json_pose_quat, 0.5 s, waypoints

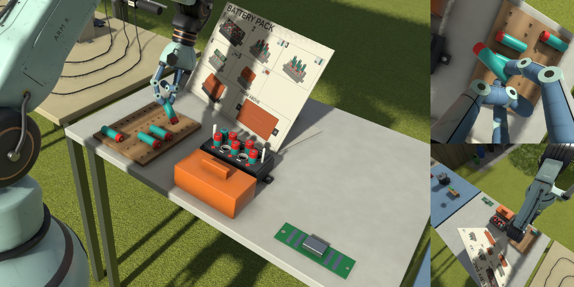R 447 73 122, -39 -2 -92, 4 100 -4, 24, tips 0 28 103, 15 4 145, -15 4 145. Base. Camera -210 -535 662, 66 45 -60, 60 -80 6
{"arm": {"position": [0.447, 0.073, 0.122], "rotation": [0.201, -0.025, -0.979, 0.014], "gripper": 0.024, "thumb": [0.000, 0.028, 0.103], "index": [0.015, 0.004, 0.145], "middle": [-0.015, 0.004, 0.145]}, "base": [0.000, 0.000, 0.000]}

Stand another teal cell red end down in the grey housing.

{"arm": {"position": [0.460, -0.046, 0.146], "rotation": [0.095, -0.021, -0.928, -0.360], "gripper": 0.009, "index": [-0.004, 0.003, 0.136], "middle": [0.002, 0.001, 0.136]}}
